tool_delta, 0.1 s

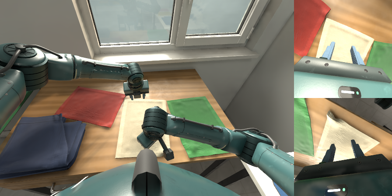R 22 492 241, 0 97 22, -74 15 -66, 50. L -48 476 471, 1 94 33, 99 -5 12, 50. Base. Head 0 46. Camera 1349, 0 72 70, 100 0 0

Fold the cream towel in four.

R496507506499501516500 L502507511500500503500 B500500500
